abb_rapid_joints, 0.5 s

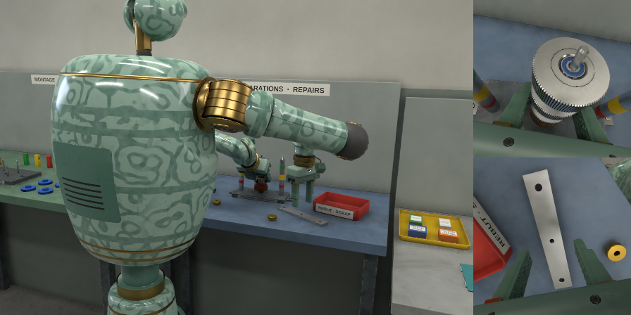R joints 70 48 -81 96 103 -99 8, 474 -265 906, 0 0 -100, -94 34 0, 56. L joints 75 -4 -102 70 47 -87 -57, 586 -61 924, 77 4 -64, 6 -100 1, 49. Torso joints 377. Base. Camera -736 -712 1372, 84 48 -25, 50 -87 1
T_ROB_R: MoveAbsJ [70.0,48.4,-80.8,96.2,102.6,-98.6,7.9], vmax, fine, tool0;
T_ROB_R: g_MoveTo 55.8;
T_ROB_L: MoveAbsJ [75.0,-3.6,-101.5,70.1,46.8,-86.8,-57.3], vmax, fine, tool0;
T_ROB_L: g_MoveTo 49.3;
Set_torso [376.6];
Set_base [0.0,0.0,0.0];

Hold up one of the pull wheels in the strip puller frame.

T_ROB_R: MoveAbsJ [70.1,48.5,-80.9,96.5,102.6,-98.6,8.2], vmax, fine, tool0;
T_ROB_L: MoveAbsJ [80.8,-1.3,-97.6,78.0,54.6,-95.0,-56.8], vmax, fine, tool0;
T_ROB_L: g_MoveTo 40.2;
Set_base [0.0,0.1,0.0];
